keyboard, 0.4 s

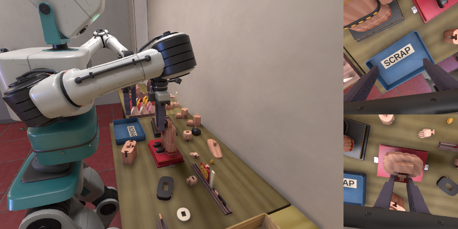R -45 369 700, 0 100 0, 35 0 -94, 30. L -208 361 883, 0 100 0, -6 0 -100, 110. Base. Camera 518, 1 41 91, 100 -1 0

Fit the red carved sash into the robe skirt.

R> f10 x30
